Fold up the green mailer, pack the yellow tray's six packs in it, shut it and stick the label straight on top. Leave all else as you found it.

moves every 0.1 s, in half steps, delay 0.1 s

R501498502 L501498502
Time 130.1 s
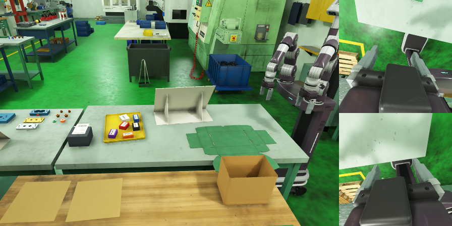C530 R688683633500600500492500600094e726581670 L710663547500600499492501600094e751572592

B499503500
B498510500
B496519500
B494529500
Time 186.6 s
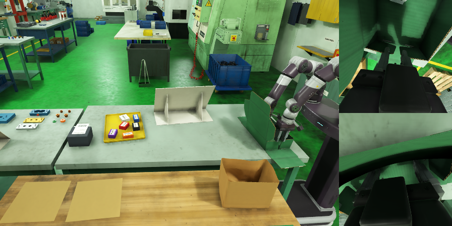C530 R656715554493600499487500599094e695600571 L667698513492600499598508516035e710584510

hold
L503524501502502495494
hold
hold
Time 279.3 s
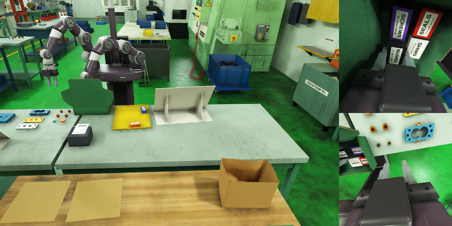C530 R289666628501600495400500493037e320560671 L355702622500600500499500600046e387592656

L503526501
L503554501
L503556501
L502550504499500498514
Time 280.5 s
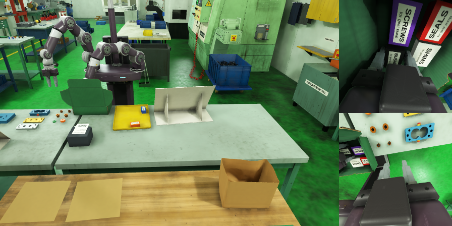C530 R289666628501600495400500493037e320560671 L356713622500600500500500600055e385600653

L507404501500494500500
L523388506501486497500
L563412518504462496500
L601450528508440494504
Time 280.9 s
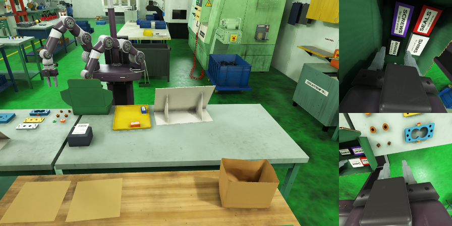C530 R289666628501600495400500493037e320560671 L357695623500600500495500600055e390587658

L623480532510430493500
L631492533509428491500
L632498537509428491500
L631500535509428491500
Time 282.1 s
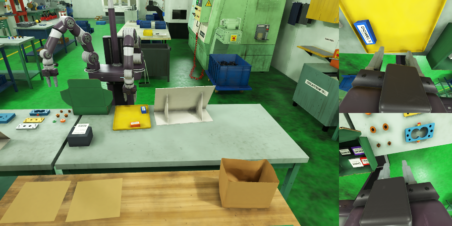C530 R289666628501600495400500493037e320560671 L434694628497598519400496502062e435576650

L603514478502474495500
L572510484
L538506492
L513502500
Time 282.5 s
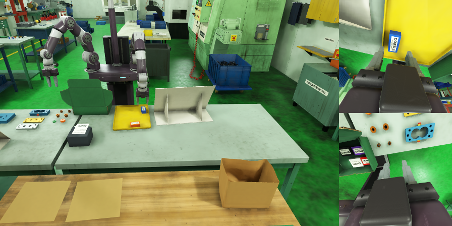C530 R290666628501600495400500493037e320560671 L455697624495598520402499480062e449581647

hold
hold
hold
L496520513500498500487
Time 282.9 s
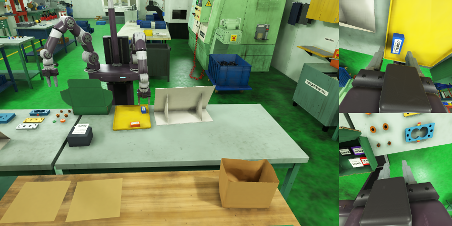C530 R289666628501600495400500493037e320560671 L457697624496598520402500480062e450581646

L491542522500496500500
Re500502500 L492554520e502532472
L497552508
L500544504
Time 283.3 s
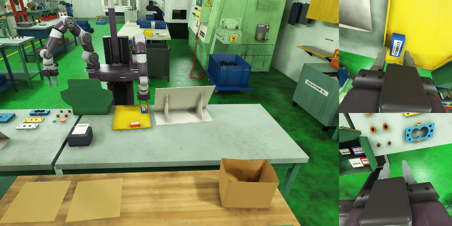C530 R289666628501600495400500493037e320560671 L455704626495598520402500479049e451586643

L501532502499500498484
L501516502
L501508502498500501490
L501506502498500501490
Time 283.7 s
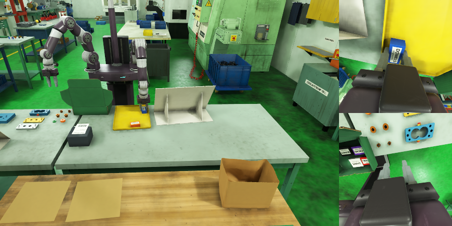C530 R289666628501600495400500493037e320560671 L455711627496598520402501479036e451591640

L501502502500500500490
L501480502
L495452503498502501500
L463430507500512500500
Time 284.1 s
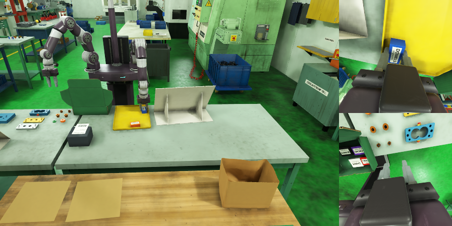C530 R289666628501600495400500493037e320560671 L455710627496598520402500479036e451590641

L428426512500526500500
L399444512501548502500
L385462515501568502500
L380472515503580501500
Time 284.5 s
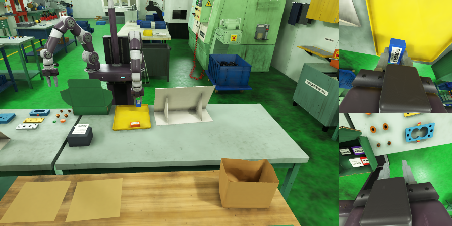C530 R289666628501600495400500493037e320560671 L442697628500598520400501498036e440578647

L380474515501582502500
L380474515501582502500
L379474518501582502500
L379478518502582504500
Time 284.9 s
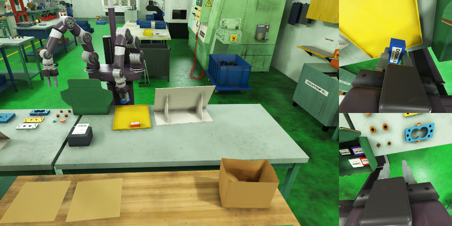C530 R289666628501600495400500493037e320560671 L417692630512598517415501553036e419575652

L380482520502582504500
L380488524501582502500
L382500528501580502500
L396526525501572502500
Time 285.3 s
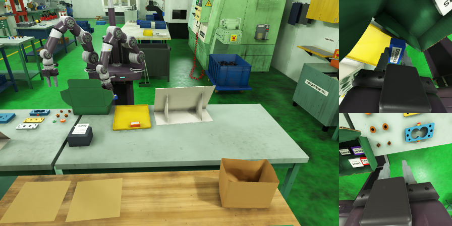C530 R289666628501600495400500493037e320560671 L392688633520598508459501591036e403574660

L419552521501558502500
L454562512501534502500
L483554506
L499532503499502503500
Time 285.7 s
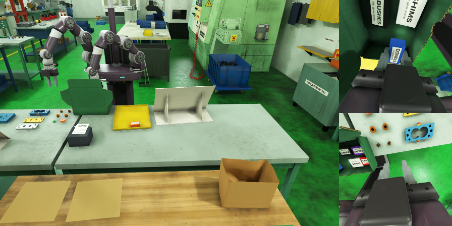C530 R289666628501600495400500493037e320560671 L374697637522598501498500600036e389583663

hold
hold
hold
L501498502
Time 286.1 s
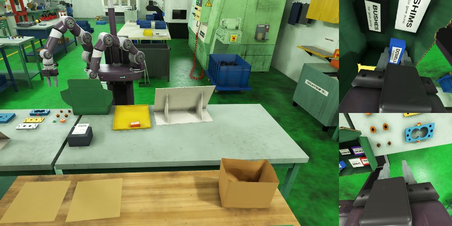C530 R289666628501600495400500493037e320560671 L374701637521598500499500600036e388586662

hold
L503502501
L503526501
L501552502
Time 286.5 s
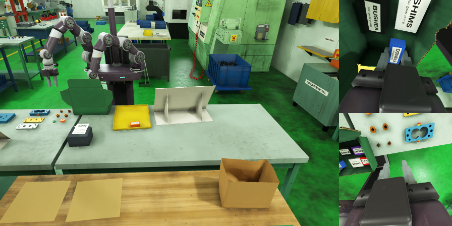C530 R289666628501600495400500493037e320560671 L374702636521598500499500600036e388586662

L501554502
L501538502498500501514
L504518503498500501510
hold
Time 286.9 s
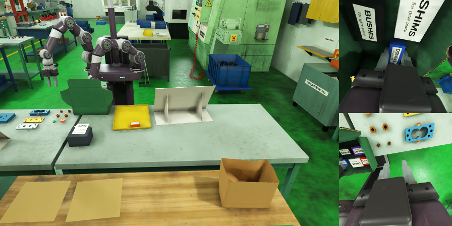C530 R289666628501600495400500493037e320560671 L374711636521598500499500600048e385594659

hold
hold
hold
L501494502
L501468502
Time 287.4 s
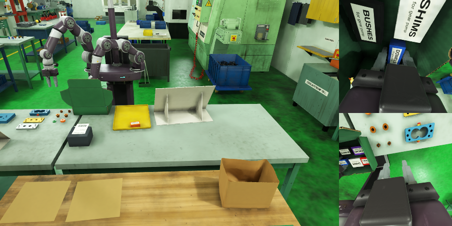C530 R289666628501600495400500493037e320560671 L374712636521598500499500600046e385594659

L504438503
L512404501501500502500
L527390500501498506500
L568416497499490516500
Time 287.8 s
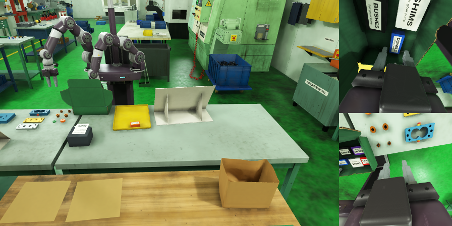C530 R289666628501600495400500493037e320560671 L375698636519598500499501600046e389585662

L609456495498484523505
L631484484497482526500
L629496467497484526503
L612506437497484526500
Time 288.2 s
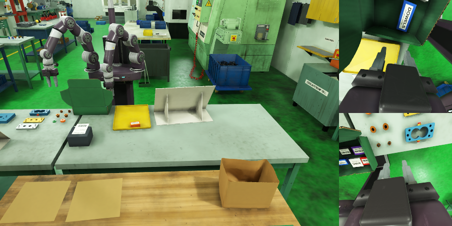C530 R290666628501600495400500493037e320560671 L397689634502600499488501599053e408570663

L592510412496482527505
L581512395495482525500
L578514387496486522506
L575514386497492513500
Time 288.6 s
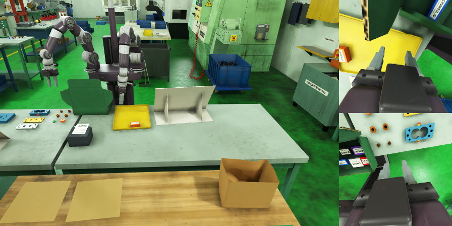C530 R289666628501600495400500493037e320560671 L416691616483599496477500597065e427573654

L575514386497496504504
L573514387
L573514387
L575514386497500499500
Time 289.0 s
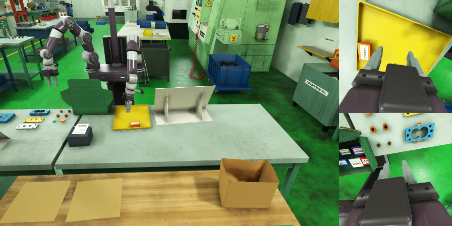C530 R289666628501600495400500493037e320560671 L432694593480598496474499597068e439584642

L573514392
L559510412
L541506439
L522504469
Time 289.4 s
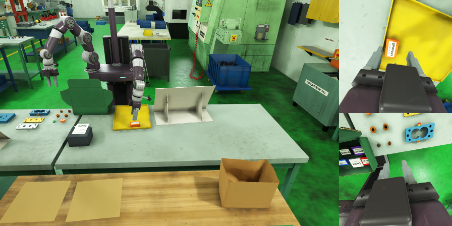C530 R290666628501600495400500493037e320560671 L445697573480598496474499597068e447600633

hold
hold
L501498502498500501500
hold
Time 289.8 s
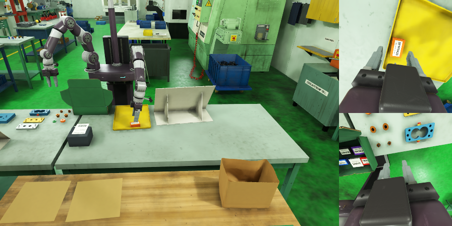C530 R289666628501600495400500493037e320560671 L447697570480598495474500597068e448604631

hold
L496520511506498477488
L492540520511498459500
L492546515508500467500
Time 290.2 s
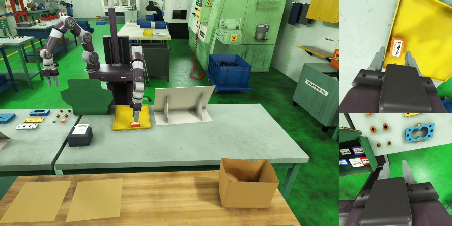C530 R290666628500600495400500493037e320560671 L447700571490599498473500596056e446605631

L496544506502500486500
L501538502
L504528503500500500482
L502514504
